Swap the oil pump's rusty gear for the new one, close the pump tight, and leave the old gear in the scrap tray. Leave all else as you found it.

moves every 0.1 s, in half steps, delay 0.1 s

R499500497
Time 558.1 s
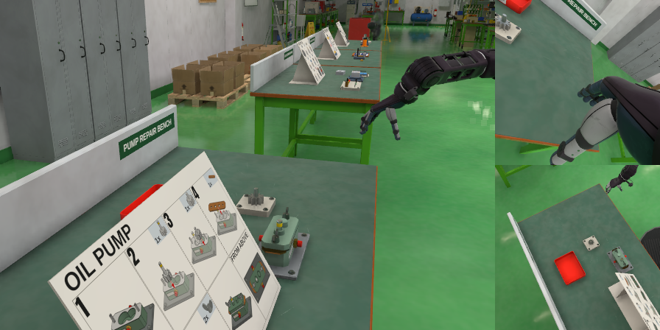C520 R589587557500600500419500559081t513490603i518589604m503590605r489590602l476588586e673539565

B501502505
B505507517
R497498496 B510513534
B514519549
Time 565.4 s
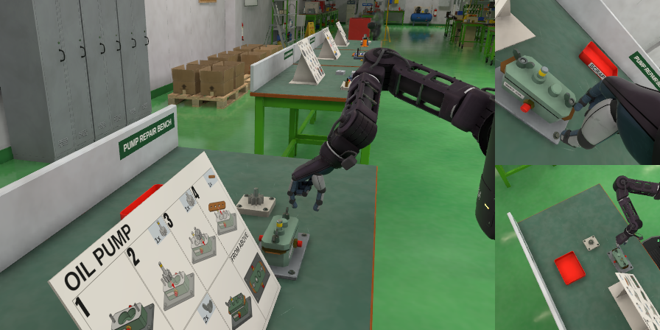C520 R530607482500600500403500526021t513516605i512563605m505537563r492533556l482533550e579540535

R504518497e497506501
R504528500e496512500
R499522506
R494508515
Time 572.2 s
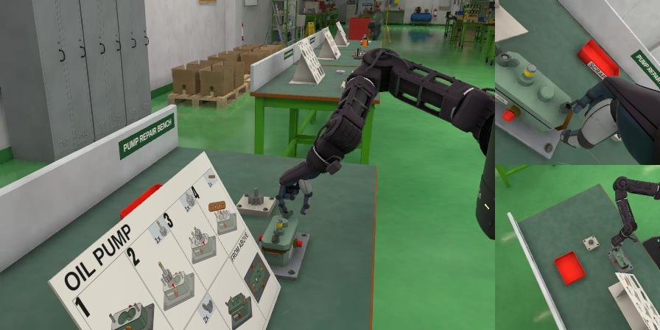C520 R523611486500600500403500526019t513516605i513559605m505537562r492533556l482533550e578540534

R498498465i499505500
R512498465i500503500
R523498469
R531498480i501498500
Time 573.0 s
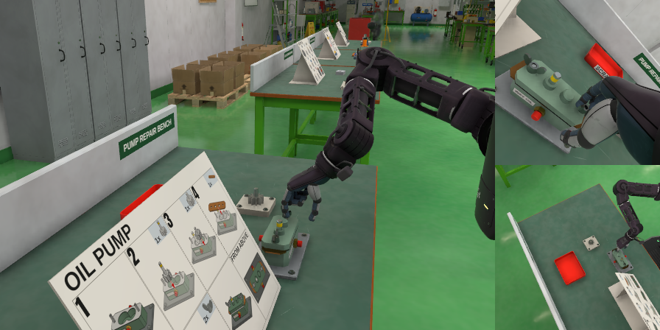C520 R528610478500600500403500526025t513516605i513569606m505537562r492533556l482533550e574539530

R510500533i500492499
R497500530
R485500528
R473500520i498502501
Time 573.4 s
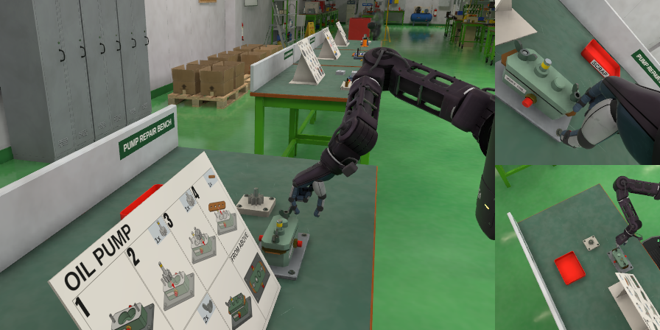C520 R530611484500600500403500525019t513516605i514557604m505537562r492533556l482533550e579540535

R465500510i498504501
R464500494i499504501
R470498484i500503500e479494480
R480496473
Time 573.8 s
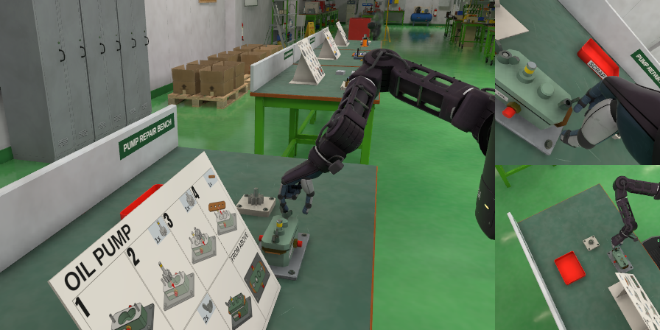C520 R523611486500600500403500526020t513516605i513560605m505537562r492533556l482533550e577540534

R490496467i500502500
R502498467
R514498469
R522498476
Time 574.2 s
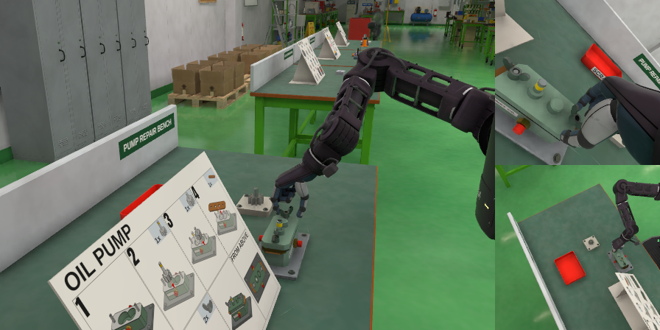C520 R521610481500600500403500526021t513516605i513562605m505537562r492533556l482533550e574539530

R524498486
R514500496
R494500503
R484492505
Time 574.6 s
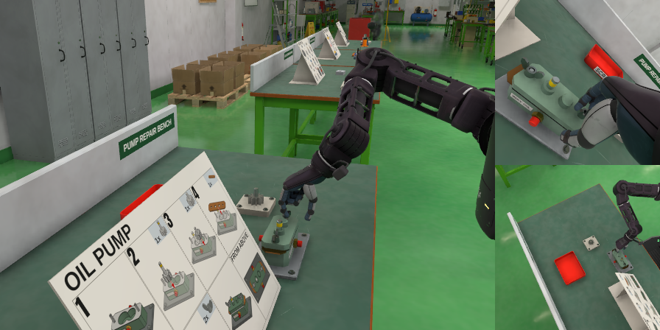C520 R525610478500600500403500526021t513516605i513563605m505537562r492533556l482533550e573539529

R489474499e505480496
R491466479e494476481
R486474449e475480459
R485486444
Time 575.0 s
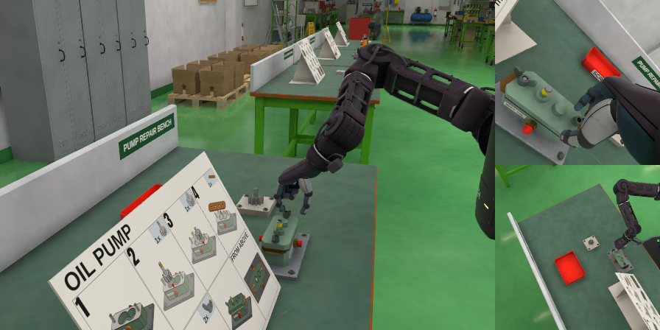C520 R522605476500600500403500526021t513516605i513563605m505537562r492533556l482533550e571535525

R490494467
hold
hold
hold
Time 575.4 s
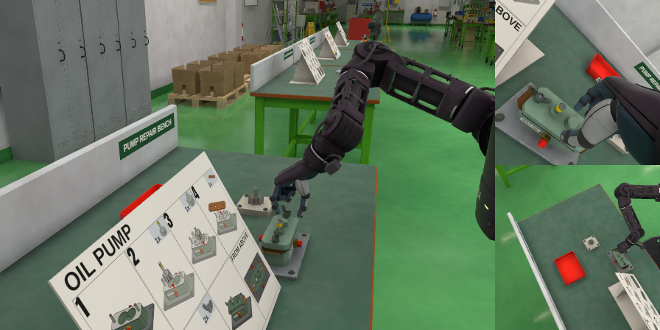C520 R520604470500600500403500526021t513516605i513563605m505537562r492533556l482533550e569535522

hold
R491494459e479486459
R479492425e464472424
R479492429e469480431
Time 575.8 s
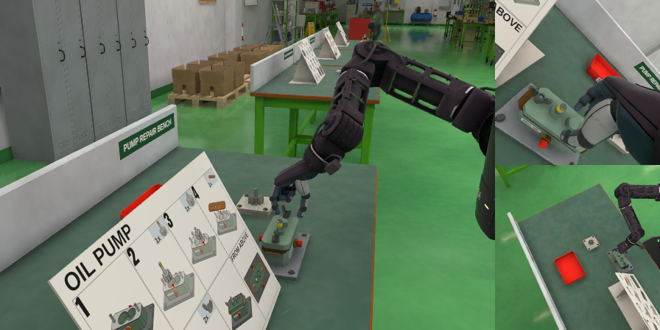C520 R519604467500600500403500526021t513516605i513563605m505537562r492533556l482533550e567534519

R487494452
R495496479
R499498493
hold
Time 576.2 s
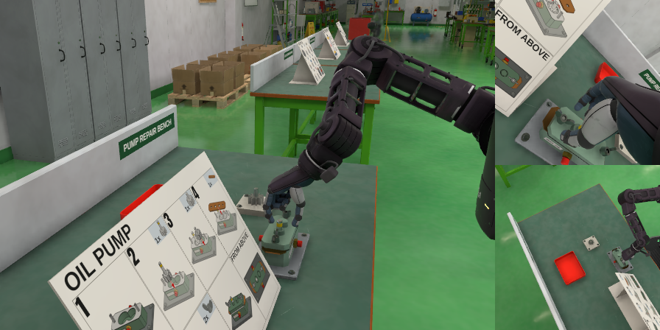C520 R516603457500600500403500526021t513516605i513563605m505537562r492533556l482533550e562531508

hold
R524512497
R545528497e501498498
R542540498e496502491
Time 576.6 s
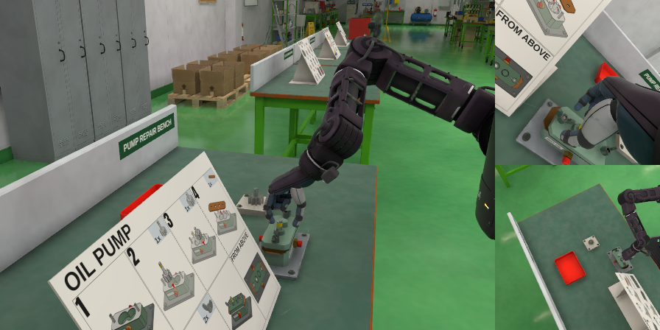C520 R518604456500600500403500526021t513516605i513563605m505537562r492533556l482533550e562532509

R526542498e491516495
R508528507
R496510516
R488500518
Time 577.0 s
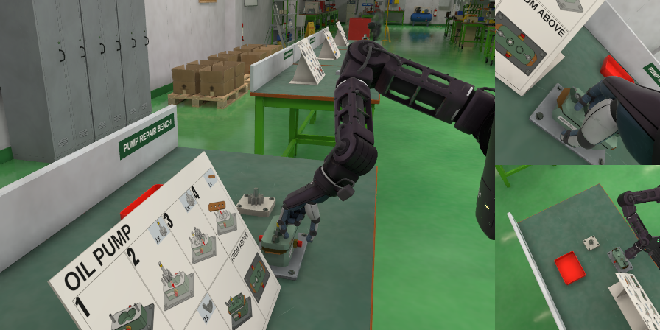C520 R523612457500600500403500526021t513516605i513563605m505537562r492533556l482533550e561534508

R485498515
R481500510502500501500
R474500506
R470500497i499504501
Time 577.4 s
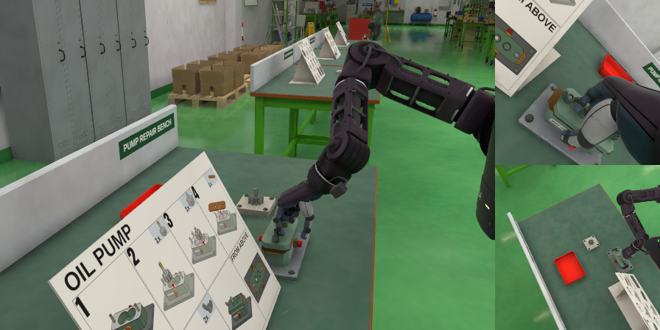C520 R520612460500600500403500526020t513516605i513560605m505537562r492533556l482533550e562534510

R468498487i499505501
R477498476
R486498467i500503500
R498498465
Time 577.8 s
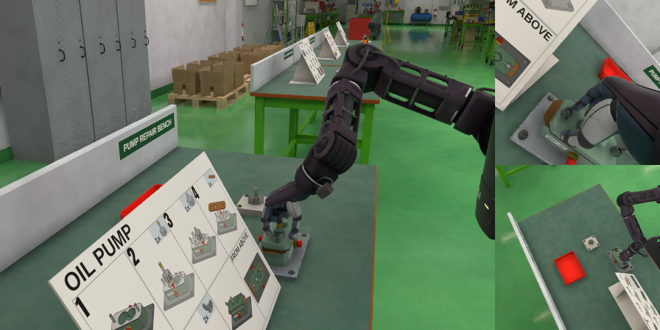C520 R514612459500600500403500526022t513516605i512563606m505537562r492533556l482533550e561536508

R512498465e492494473
R522498471i501498500
R532498479
R536498492i502495499
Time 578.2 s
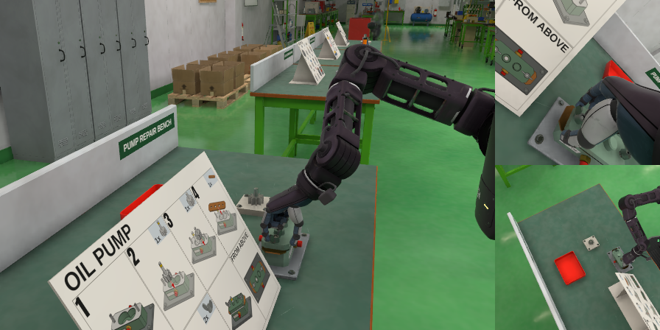C520 R516612452500600500403500526024t513516605i511568606m505537562r492533556l482533550e559535503

R535498503i502493499
R531500514i501492499
R522500526i500492499
R511500531i500493499
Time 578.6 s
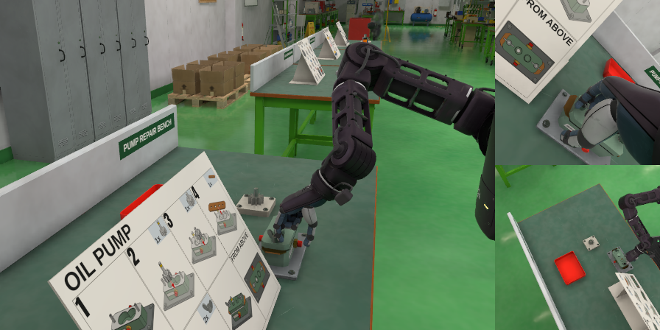C520 R522611453499600500403499526023t513516605i514566605m505537562r492533556l482533550e560534505

R496500532e512494525
R484502530i499498500
R473500524
R467500510i498503501
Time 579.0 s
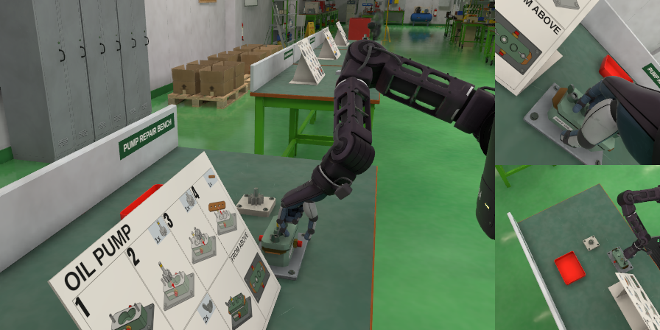C520 R522611459500600500403499525018t513516605i514557604m505537562r492533556l482533550e562534510

R464500499i498506501
R467500485i498507501
R475498475i499507501
R489498467i500506501
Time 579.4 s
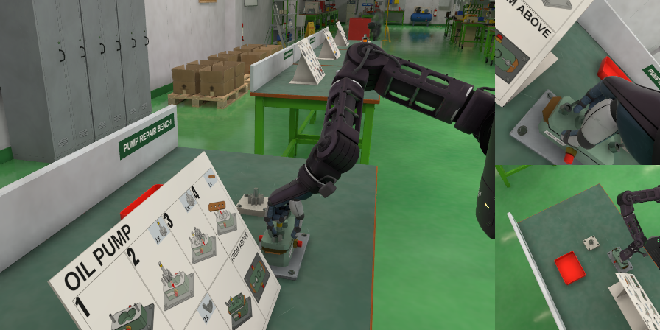C520 R515611460500600500403500526019t513516605i512559605m505537562r492533556l482533550e561535509

R501498464i500505501
R514498466e494492474
R524498472
R533498481i502498500
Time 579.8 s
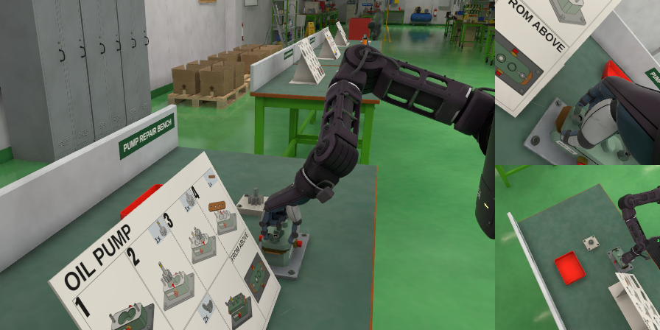C520 R515611453500600500403500526023t513516605i511567606m505537562r492533556l482533550e559535503

R536498492i502495499
R534500505i502493499
R530500516i501491499
R521500528i500491499
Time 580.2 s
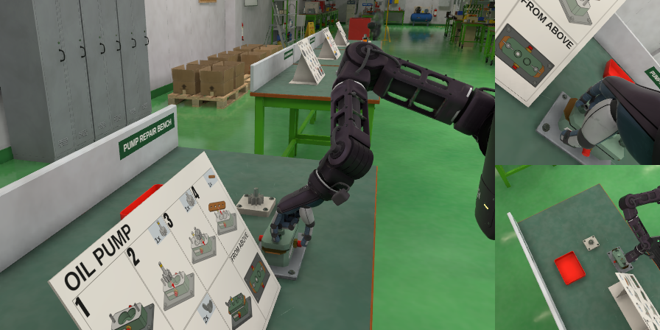C520 R521611452499600500403499526025t513516605i513569606m505537562r492533556l482533550e559534503

R510500533i500492499
R494500533i499495499
R482500529
R471500520e504498509
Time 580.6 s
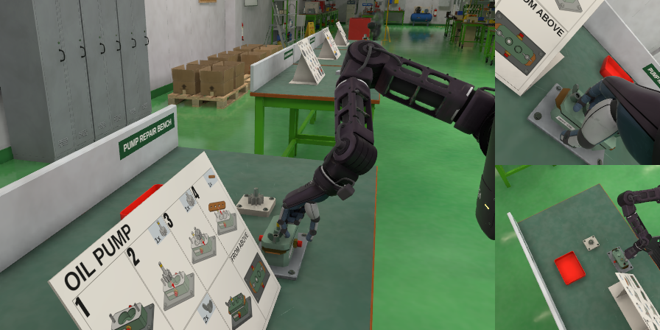C520 R523611458500600500403500525019t513516605i514558604m505537562r492533556l482533550e562534509

R466500509i499504501
R464500494i499506501
R468500483i499507502
R479498472i499507501
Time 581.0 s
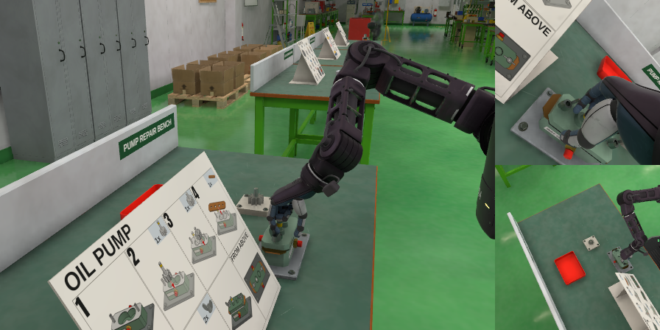C520 R517611460500600500403500526019t513516605i513557604m505536562r492533556l482533550e562534509

R490498467
R503498465i500504500
R515498467
R525498475
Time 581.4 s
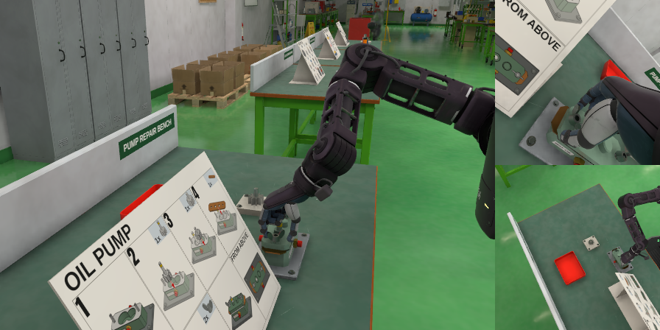C520 R514611455500600500403500526022t513516605i511565605m505537562r492533556l482533550e559535504

R531498485i501497500e502490492
R523498492i502495500
Ri502493500
Ri501492500
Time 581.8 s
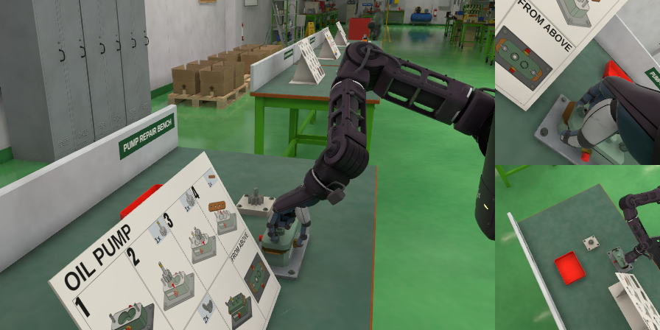C520 R519611451500600500403499526025t513516605i512569606m505536562r492533556l482533550e559534502

Ri501491499
R504500497i501491499
R509500500i501491499
R520500504i500492499
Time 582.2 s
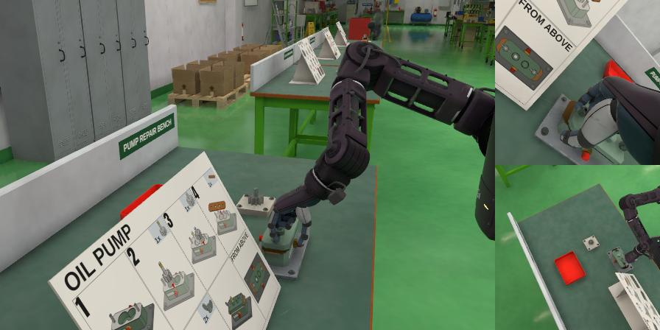C520 R519611451500600500403500526023t513516605i513565605m505536562r492533556l482533550e559534502

R528500511
R524500520
R512500529
R501500532i499500500
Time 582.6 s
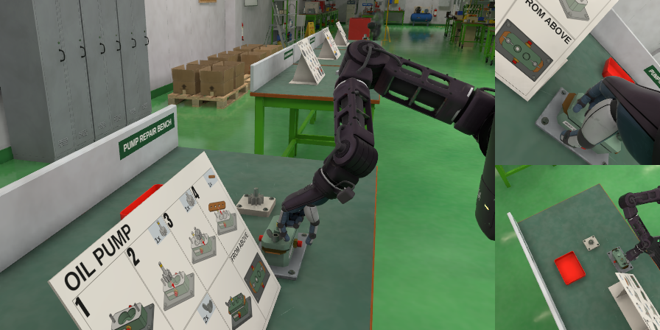C520 R523611454500600500403499525019t513516605i514558605m505536562r492533556l482533550e561533505

R490500531i499502500
R477500526i498504501
R467500514i498505501e502500505
R465500502i498507501e497498494
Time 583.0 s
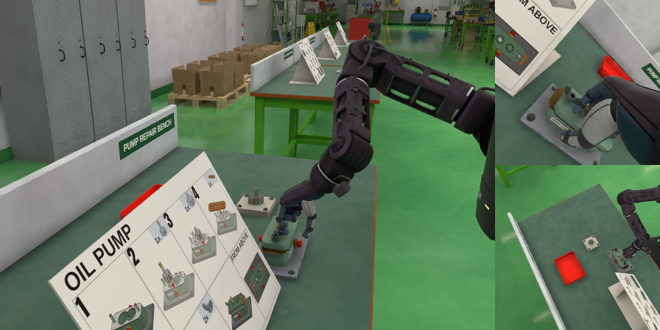C520 R521611460500600500403500525018t513516605i513556604m505536562r492533556l482533550e563534510

R467500489i499507501
R474500477i499507500
R483498468i500506500
R497498464
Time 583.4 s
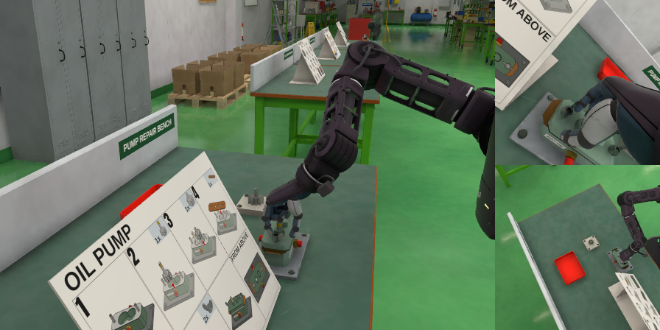C520 R515611459500600500403500526021t513516605i512562606m505537562r492533556l482533550e561534508

R510498465
R521498470i501499500
R529498480i502497500
R535498490i502495500
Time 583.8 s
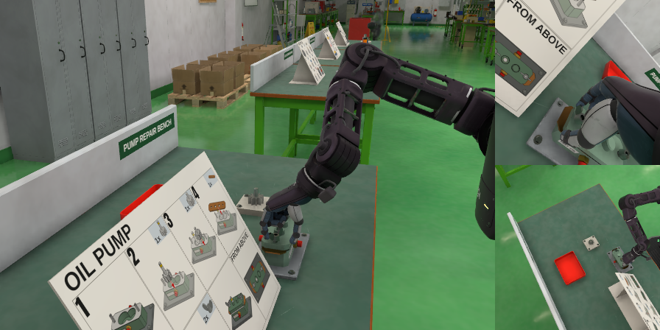C520 R516611453500600500403500526024t513516605i511568605m505536562r492533556l482533550e559534503

R536498501i502493500e506488506
R532500513i501491500
R523500524i500490500
R511500531i500491499
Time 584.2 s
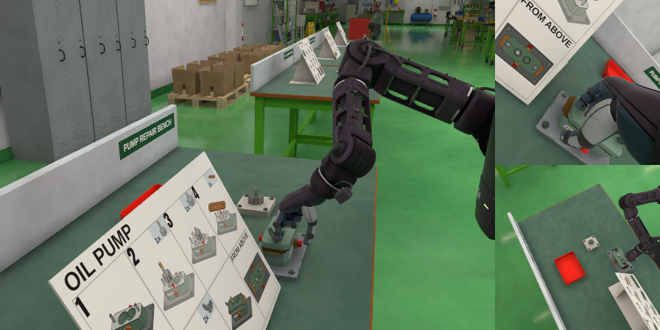C520 R522611452499600500403499525024t513516605i514567606m505536562r492533556l482533550e560533504

R498500533i499494499
R486500529i499497499
R476500523i499501500
R468500512i499504501
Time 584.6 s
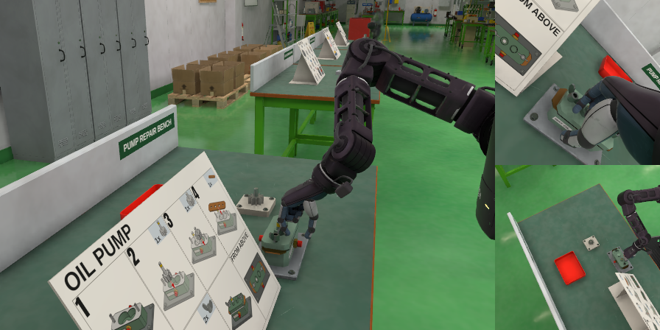C520 R522610459500600500403499525018t513516605i514556604m505536562r492533556l482533550e562533509

R465500502i499506501
R469498486e492500482
R477498476i500503500e489498474
R488498468i500502500
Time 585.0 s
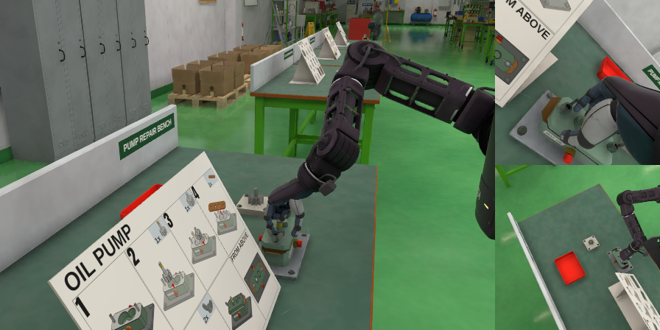C520 R516611460500600500403500526020t513516605i513561605m505536562r492533556l482533550e562534509

R500498466
R511498467
R521498475
R525498484
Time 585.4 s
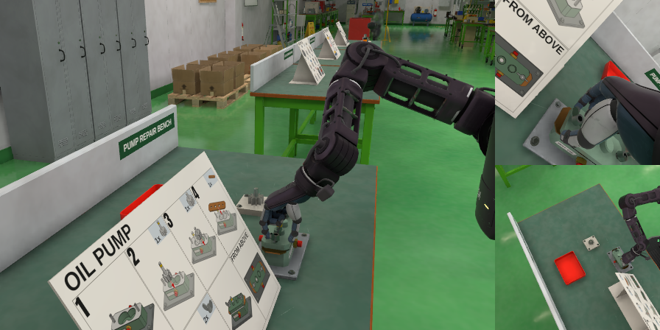C520 R515610453500600500403500526021t513516605i513563605m505536562r492533556l482533550e559534503

R517498493
R496500503
R483494507
R489476503500498500500
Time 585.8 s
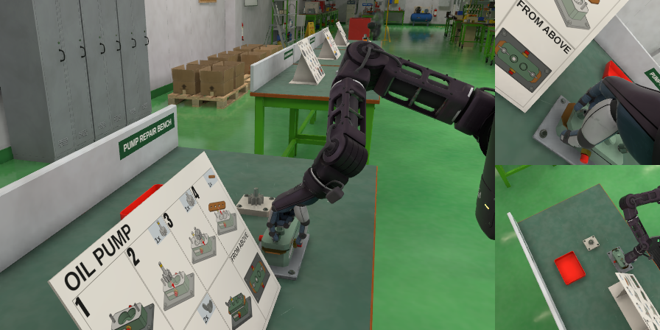C520 R516610452500600500403500526021t513516605i513563605m505536562r492533556l482533550e559534503

R497466501500492500500
R498476504500482500500e514482517
R496488507500474500500
R495492509500468500500
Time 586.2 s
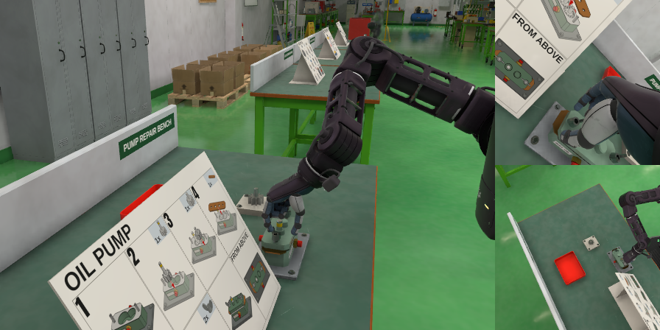C520 R515605453500600500402500519021t513516605i513563605m505536562r492533556l482533550e561531505

R495494509500464500500
R495496509500464500500
R495496509500464500500
R495496509500464500500
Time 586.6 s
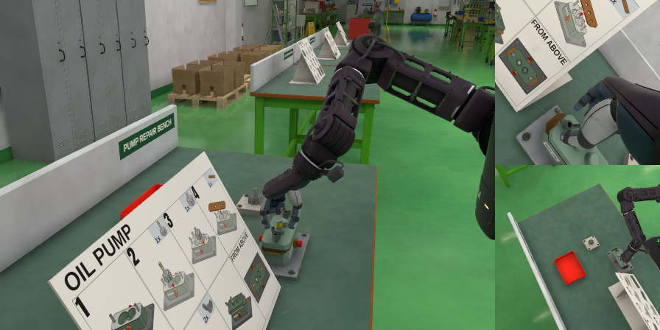C520 R514604455500600500400500490021t513516605i513563605m505536562r492533556l482533550e565531514

R496496507500468500500e513496518
R496496503500478500500
R497496501500486500500
hold
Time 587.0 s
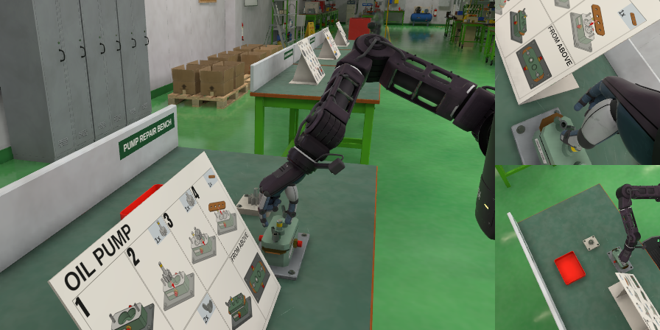C520 R513603457500600500405500470021t513516605i513563605m505536562r492533556l482533550e567531517

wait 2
Ri500501500
Rt500496501i501506501m499500507
Rt500487501i503515501m499506523
Rt500479500i504522500m499528539
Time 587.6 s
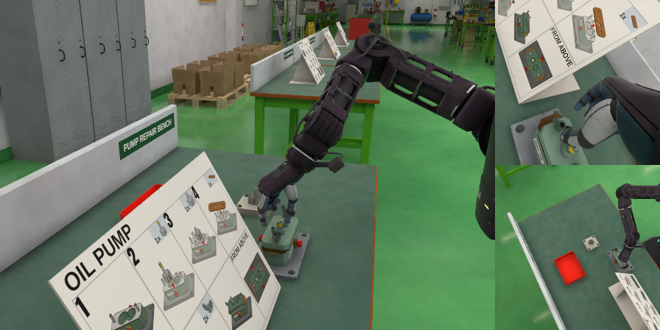C520 R512603457500600500405500469023t513515605i513564606m505536564r492533556l482533550e567531517

Rt500478498i504517499m500549535
Ri502512498m501541521
Ri503505499m501528504
Rm501513499
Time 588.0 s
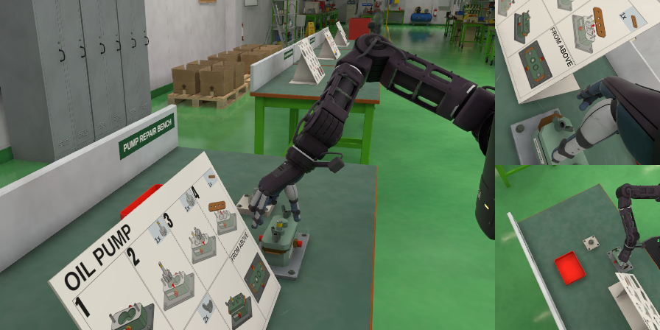C520 R512603457500600500405500469076t513492604i517586605m505577606r492533556l482533550e567531517

hold
Rm500504500
Rt500513501i501491500m500489500
R502502496t500516501i501488500m500487500
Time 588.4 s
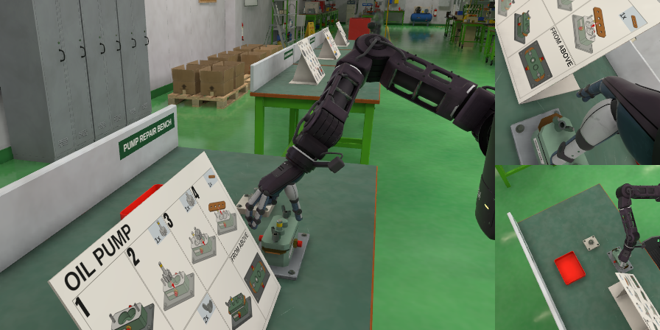C520 R512603457500600500405500469081t513490603i519587605m505589605r492533556l482533550e567531517

R504504497500498500500i500489500m500488500
R503504499t500511500i500490500m500488500
R501504498500498500500t500513500i500488500m500488500
R501504498t500514500i500488500m500488500
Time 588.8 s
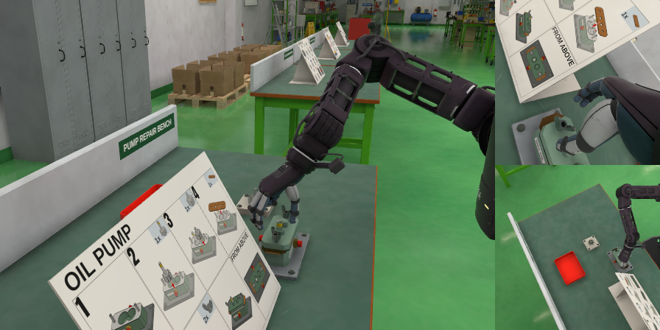C520 R513604457500600500405500468056t513506605i520574605m505575605r492533556l482533550e567531517

R501504498500498500500i500488500m500488500
R501504498t501508498i500497499m500496499r500500499l500500499
R501504498500498500500t500500499i500498500m500498500r500501500l501500500
R502504496t500507498i499495499m500496499r500500499l500500499
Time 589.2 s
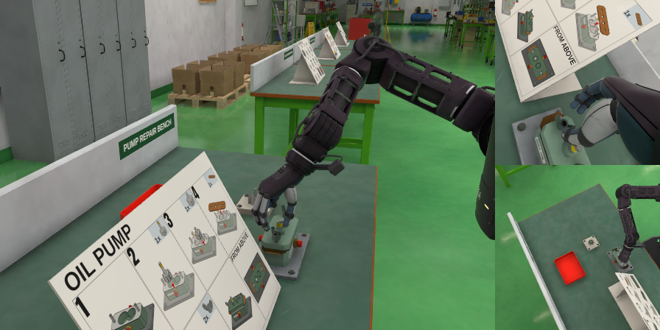C520 R513605457500600500406500467028t513520604i520561605m505561605r492533556l482533550e567532517

R502502496500498500500t502520494i499487498m499488497r500500498l500500498
R502502496t500501501i500499500m500499500r500500501l500499500
R501504498502498501500t499494502i501502501m500502501r500500501l500500501
R501504498
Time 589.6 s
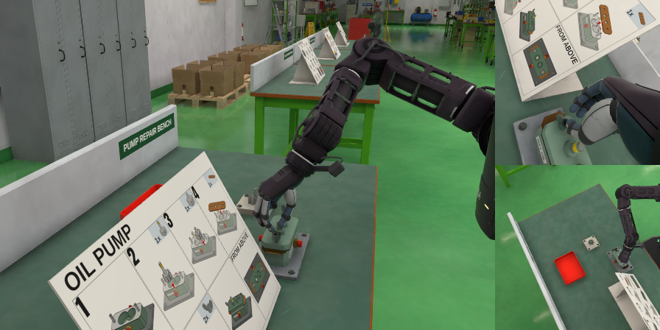C520 R513606457500600500406500465008t514532601i519553604m505554603r492534554l482533549e567533518

R501504498500498500500
R501504498i500501500
R501504498
hold
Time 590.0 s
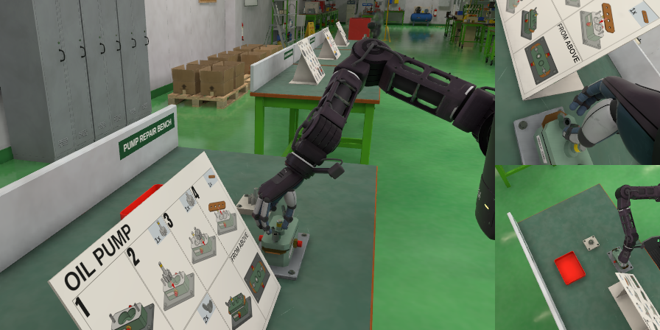C520 R513607457500600500407500464025t512520604i520558605m505559605r492534556l482533550e567533518

R502504496500498500500
R502506496
R501510498
R501520498
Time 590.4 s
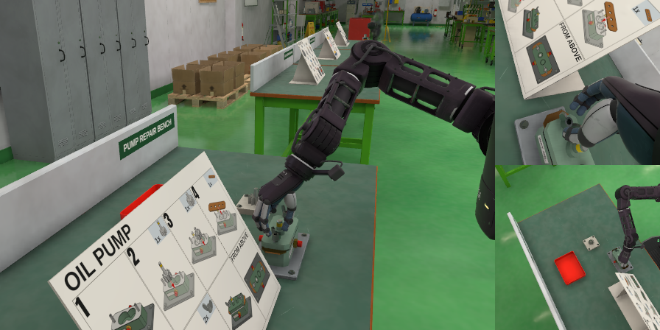C520 R513608457500600500407500463026t512520604i520559605m505559605r492534556l482533550e566534518

R501524498
hold
hold
hold
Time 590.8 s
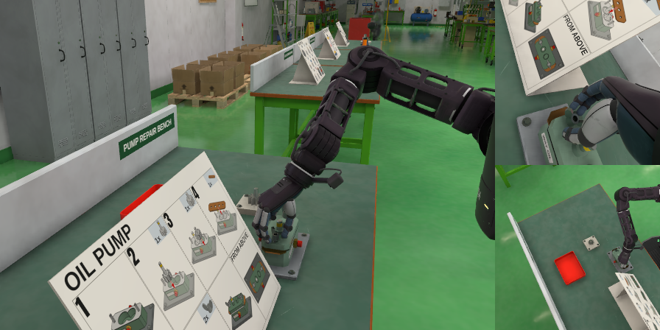C520 R513612457500600500407500463026t512520604i520559605m505559605r492534556l482533550e565537518

Rt501505500i500495500m500495500
hold
Ri500495500
Rt500504500i500494500m500495500
Rt500504500i500495500m500495500
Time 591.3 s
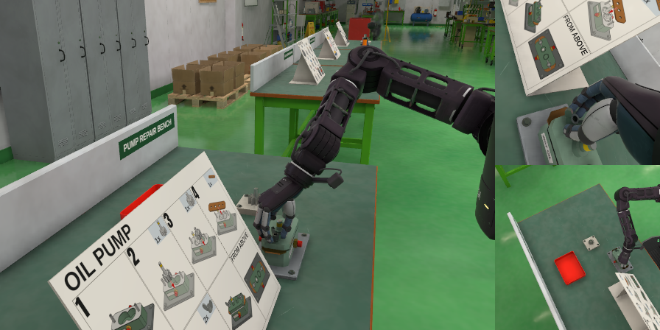C520 R513612457500600500407500463017t513525604i520554605m505554605r492534556l482533550e565537518

Ri500494500m500495500
Rt500504500i500494500m500495500
Rt500502499i499498499m500499499
Rt500507498i499498499m500498499r500500499l501500499
